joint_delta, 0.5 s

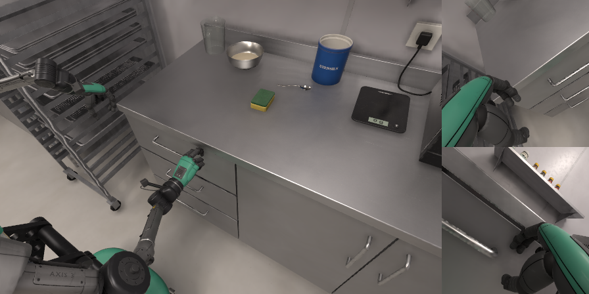R joints 25 32 -62 71 -81 -46 132, 580 -177 144, 79 1 -61, 61 1 79, 44, tips 15 17 124, 24 76 125, 6 76 125, -10 41 66, -22 39 60. L joints 55 45 -59 113 40 -86 58, 487 134 331, -9 1 -100, -100 -1 9, 45, tips 15 -17 124, 24 -77 126, 7 -77 125, -10 -40 66, -21 -39 60. Torso joints 332. Base. Camera 166 -614 885, 52 40 -75, 54 -84 -7

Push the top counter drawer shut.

R396631532767652465322501t500500500i500500500m500501500r500500500l501500499 L500499500498500501499500t500500500m500500500r500500500l500500500 B500500500
